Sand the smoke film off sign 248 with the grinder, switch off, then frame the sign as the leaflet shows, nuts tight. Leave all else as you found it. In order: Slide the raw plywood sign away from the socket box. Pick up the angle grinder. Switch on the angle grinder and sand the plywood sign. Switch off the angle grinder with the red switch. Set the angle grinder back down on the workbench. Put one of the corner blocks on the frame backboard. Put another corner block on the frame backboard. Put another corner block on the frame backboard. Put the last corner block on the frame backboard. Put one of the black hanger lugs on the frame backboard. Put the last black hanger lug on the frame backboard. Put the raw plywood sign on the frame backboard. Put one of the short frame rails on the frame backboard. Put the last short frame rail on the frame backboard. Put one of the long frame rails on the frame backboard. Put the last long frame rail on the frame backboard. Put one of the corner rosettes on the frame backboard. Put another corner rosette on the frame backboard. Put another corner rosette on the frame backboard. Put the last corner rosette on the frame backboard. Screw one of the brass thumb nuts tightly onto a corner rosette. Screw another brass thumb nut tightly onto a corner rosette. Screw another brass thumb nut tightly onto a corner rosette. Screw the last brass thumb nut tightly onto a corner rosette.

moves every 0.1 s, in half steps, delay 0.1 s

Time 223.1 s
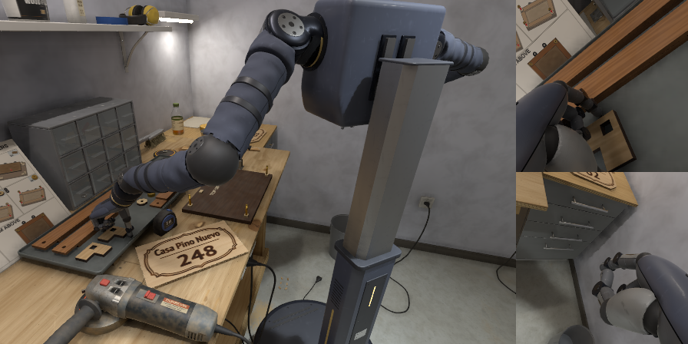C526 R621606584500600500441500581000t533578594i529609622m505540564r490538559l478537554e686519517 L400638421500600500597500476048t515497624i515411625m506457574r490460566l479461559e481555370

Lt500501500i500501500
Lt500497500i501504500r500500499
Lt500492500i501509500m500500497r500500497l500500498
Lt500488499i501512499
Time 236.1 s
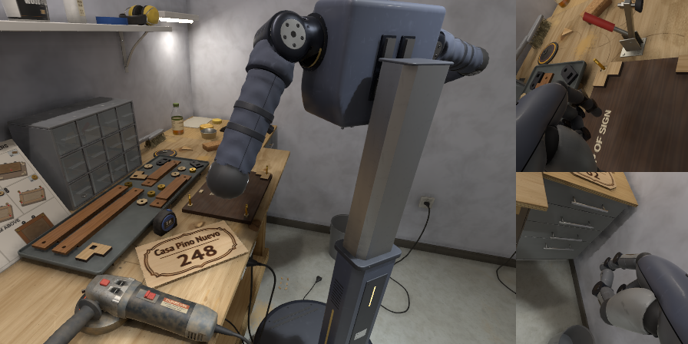C526 R621606584500600500441500581000t533578594i529609622m505540564r490538559l478537554e686519517 L482619494500600500549500413049t515497624i515410625m506456574r490460566l479461560e486576393

L451498451499462502500
L451498451499462502500
L452498449499464502500
L452498449499464502500
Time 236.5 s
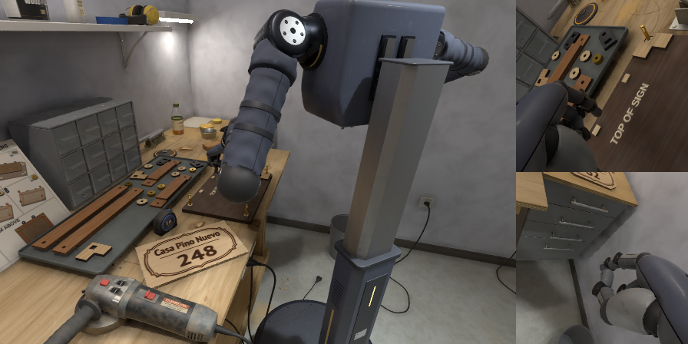C526 R621606584500600500441500581000t533578594i529609622m505540564r490538559l478537554e686519517 L471618483500600500572500431049t515497624i515410625m506456574r490460566l479461560e492574385

L451500451500464500500
L451500451500462500500
L455500454497466501500
L472500471497480501500
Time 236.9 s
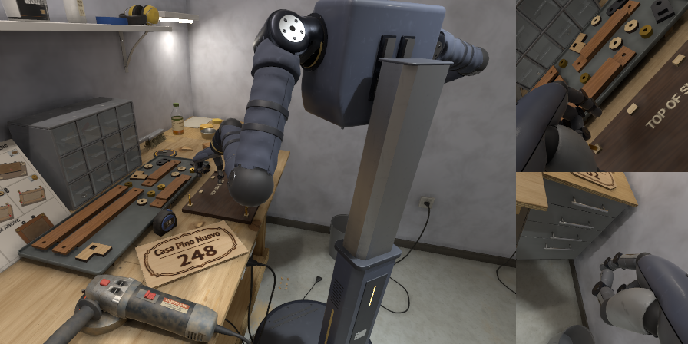C526 R621606584500600500441500581000t533578594i529609622m505540564r490538559l478537554e686519517 L461618472501600500589500454049t515497624i515410625m506456574r490460566l479461560e499573381

hold
hold
hold
hold
